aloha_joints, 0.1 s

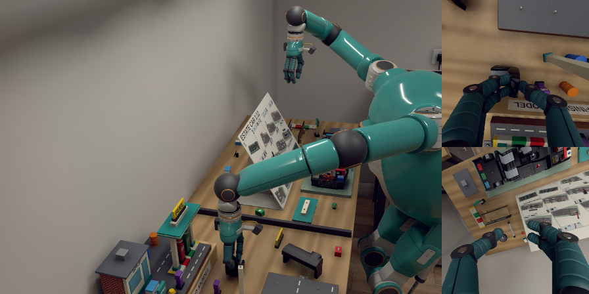R joints 112 90 -53 113 119 -113 -2, 387 -292 1130, 0 -1 -100, 51 86 -1, 40, tips 0 -29 145, 12 28 147, -12 28 147. L joints 111 67 -118 51 -55 70 76, 607 463 869, 0 0 -100, 22 98 0, 8, tips 0 12 145, 12 -14 146, -12 -13 146. Torso joints 428. Base. Camera 529 1381 1688, 9 -89 -46, -100 -7 -6
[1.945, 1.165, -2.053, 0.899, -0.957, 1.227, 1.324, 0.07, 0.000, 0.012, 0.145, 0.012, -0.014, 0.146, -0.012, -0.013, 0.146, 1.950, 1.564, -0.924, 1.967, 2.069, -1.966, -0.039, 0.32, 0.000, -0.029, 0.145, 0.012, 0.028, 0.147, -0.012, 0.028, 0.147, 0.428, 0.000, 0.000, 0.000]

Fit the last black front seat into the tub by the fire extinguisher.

[2.036, 1.190, -2.086, 0.918, -0.950, 1.284, 1.321, 0.00, 0.000, -0.005, 0.137, 0.012, 0.000, 0.141, -0.012, 0.001, 0.141, 1.954, 1.566, -0.922, 1.966, 2.071, -1.968, -0.038, 0.31, 0.000, -0.028, 0.145, 0.012, 0.028, 0.147, -0.012, 0.028, 0.147, 0.427, 0.000, 0.000, 0.000]
